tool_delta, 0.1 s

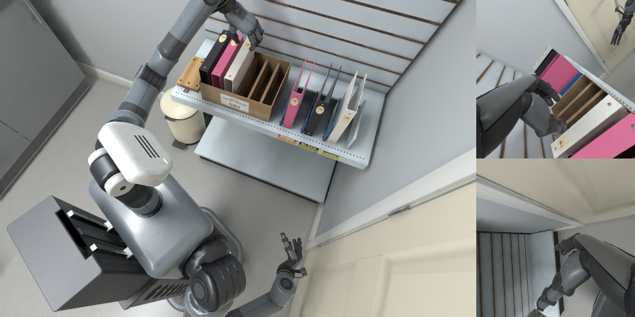R 210 1144 158, -9 17 98, 60 80 -8, 96, tips 17 -13 122, 29 106 123, 6 107 125, -18 107 121. L 22 699 759, 9 98 17, -90 0 44, 41, tips 17 -18 124, 26 -75 125, 6 -76 124, -15 -76 121. Base. Camera 1752, 0 91 41, 100 0 0

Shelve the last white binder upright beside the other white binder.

R500500500 L487519529501512500500t500500500i500499500r500500500 B500500500
